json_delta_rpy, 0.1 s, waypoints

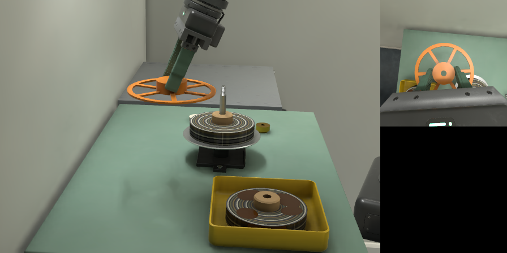R 457 352 192, 32 21 -92, 53 -85 -1, 50. Camera 45 1160 441, 40 -85 -34, -90 -43 2

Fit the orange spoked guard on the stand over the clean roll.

{"arm": {"position": {"x": -18.2, "y": -70.2, "z": 5.1}, "rotation": {"roll": -0.6, "pitch": 0.1, "yaw": -5.6}, "grip": 0.41}}
